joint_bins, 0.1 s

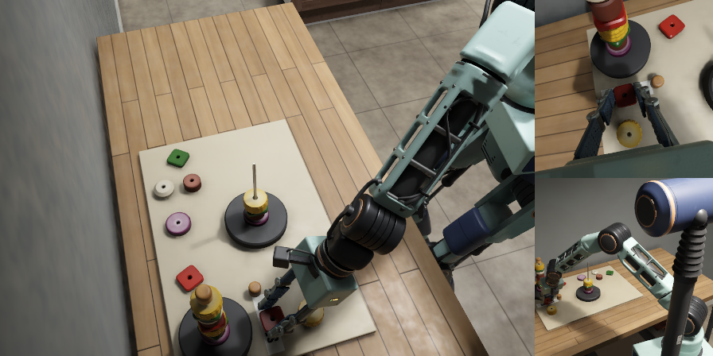R joints -38 50 1 83 -36 23 56, 618 388 52, 49 11 -87, 22 -97 0, 40. Torso joints 393. Base. Camera 660 650 844, -6 -57 -82, -99 11 0

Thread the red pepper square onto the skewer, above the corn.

134 119 132 133 131 132 121 72 128 128 128 128
